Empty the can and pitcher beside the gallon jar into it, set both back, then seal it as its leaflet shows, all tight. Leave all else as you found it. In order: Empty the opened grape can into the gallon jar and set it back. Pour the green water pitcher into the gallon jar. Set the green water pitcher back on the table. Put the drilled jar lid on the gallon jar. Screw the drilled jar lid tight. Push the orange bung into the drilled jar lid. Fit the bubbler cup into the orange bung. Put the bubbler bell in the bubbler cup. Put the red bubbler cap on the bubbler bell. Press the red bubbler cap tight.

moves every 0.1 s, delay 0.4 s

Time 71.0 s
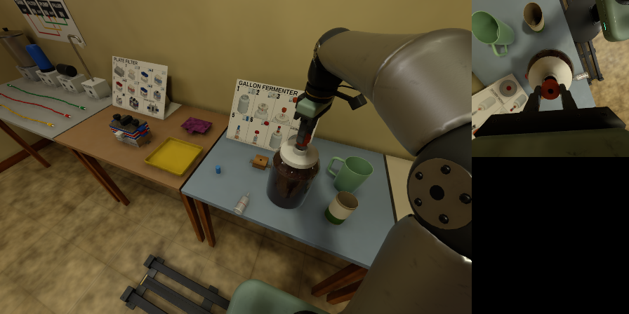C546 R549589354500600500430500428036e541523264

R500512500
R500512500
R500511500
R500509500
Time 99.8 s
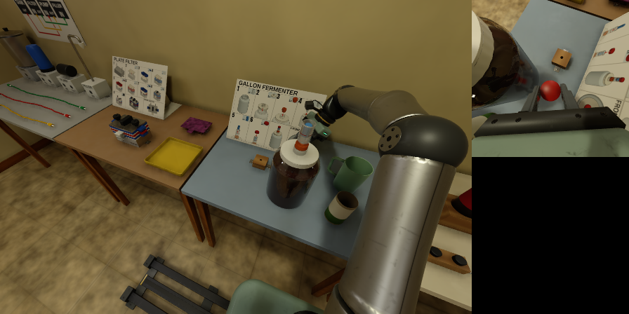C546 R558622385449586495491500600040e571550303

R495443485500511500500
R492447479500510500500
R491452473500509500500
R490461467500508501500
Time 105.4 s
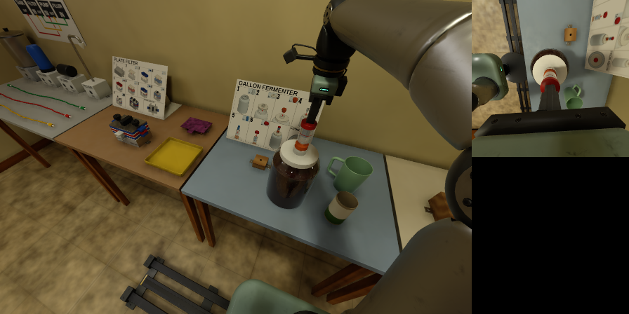C546 R549574354501600500534499594000e548523264

hold
hold
hold
R500500500
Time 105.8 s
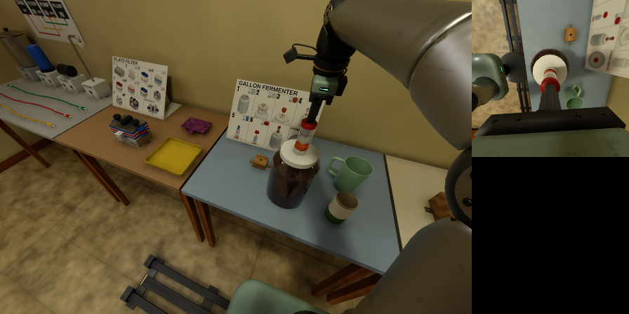C546 R549574354501600500534500594000e548523264

R500497500
R500488497
R502479494500500500540
R508475488500500500540
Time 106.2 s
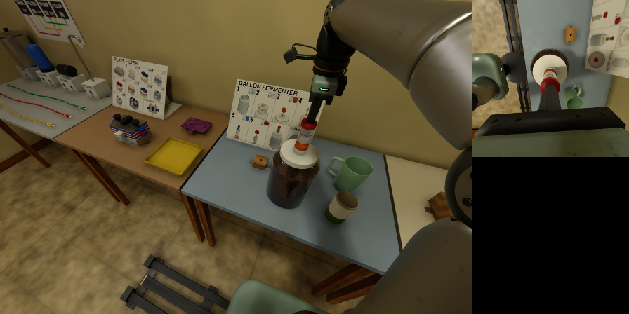C546 R549574354501600500534500594000e548523264

R514475481500500500540
R521480473500500500540
R527486467500500500540
R529489466500500500540
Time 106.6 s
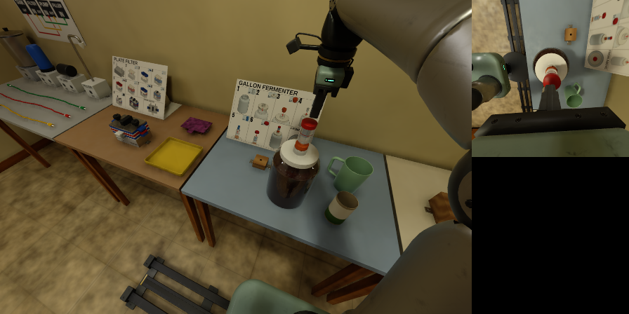C546 R550567352501600500534500594000e548523263

R527490467499500500540
R522492473499500500537
R517494479
R511496486
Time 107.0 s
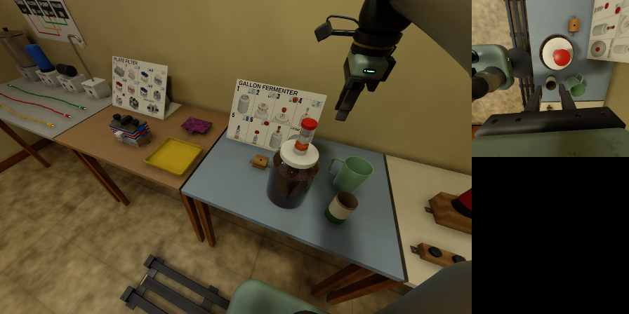C546 R560559339500600501534499594043e546521254

R507498492
R503499497
R501500499
hold
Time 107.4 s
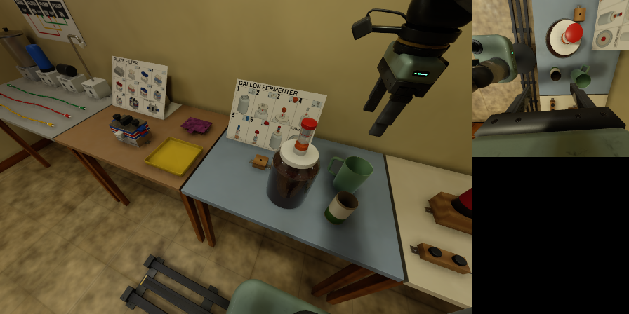C546 R569556328500600500534500594080e544520245

hold
hold
hold
hold
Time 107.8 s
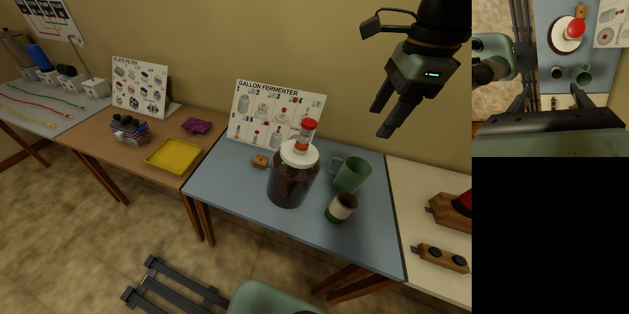C546 R570555327500600500534500594080e544520244

hold
hold
hold
hold
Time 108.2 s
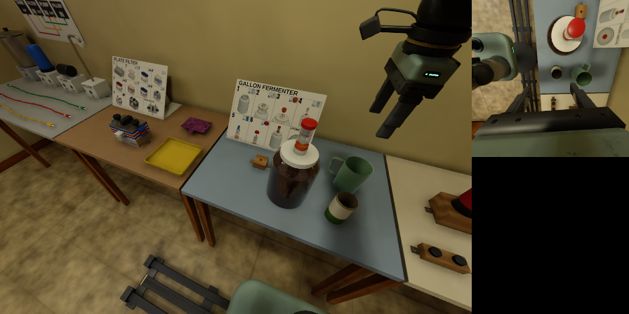C546 R570555327500600500534500594080e544520244

hold
hold
hold
hold
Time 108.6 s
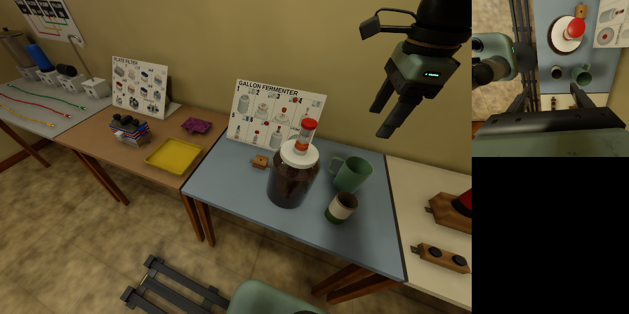C546 R570555327500600500534500594080e544520244

hold
hold
hold
hold
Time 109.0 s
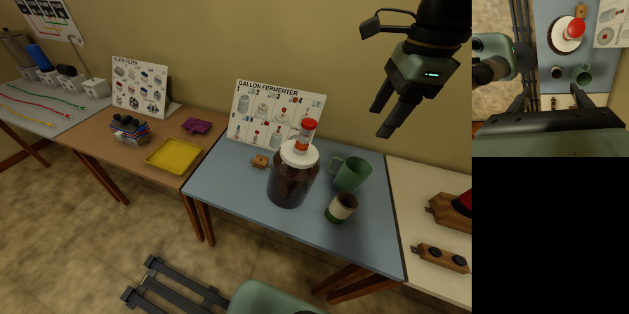C546 R570555327500600500534500594080e544520244

done
